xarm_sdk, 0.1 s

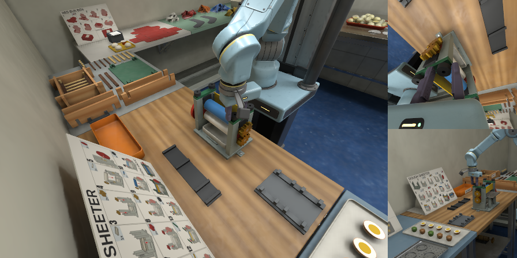R 505 194 199, -2 1 -100, 94 -33 -2, 34. Base. Camera 816 449 539, -41 -58 -70, -78 62 -6
arm.set_servo_cartesian([504.5, 193.7, 199.2, -178.8, 0.0, 70.9])
arm.set_gripper_position(404)
base.move(0.0, 0.0, 0.0)

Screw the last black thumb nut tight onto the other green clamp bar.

arm.set_servo_cartesian([505.1, 201.8, 199.2, -178.8, 0.0, 99.4])
base.move(0.0, 0.1, 0.0)
